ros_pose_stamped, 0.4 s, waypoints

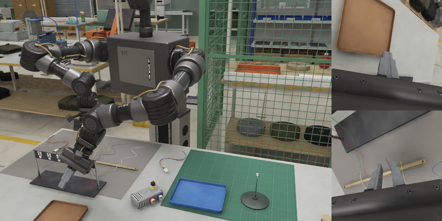R 417 -65 891, 31 15 -94, 11 -99 -12, 20. L 639 65 890, 61 -20 -77, 26 -86 43, 0. Base. Camera 1154 894 1537, -75 -54 -38, -58 82 -3
right_pose: {position: {x: 0.4175, y: -0.0647, z: 0.8911}, orientation: {x: -0.984, y: -0.045, z: -0.160, w: 0.068}}
right_gripper: {position: 0.0200}
left_pose: {position: {x: 0.6389, y: 0.0653, z: 0.8902}, orientation: {x: 0.920, y: 0.195, z: 0.294, w: 0.173}}
left_gripper: {position: 0.0000}
base: {forward: 0.0000, left: 0.0000, turn_left: 0.000}

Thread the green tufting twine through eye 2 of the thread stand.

right_pose: {position: {x: 0.3899, y: -0.0923, z: 0.8739}, orientation: {x: -0.996, y: -0.059, z: -0.060, w: 0.014}}
left_pose: {position: {x: 0.6394, y: 0.0650, z: 0.8889}, orientation: {x: 0.918, y: 0.196, z: 0.299, w: 0.172}}
left_gripper: {position: 0.0200}
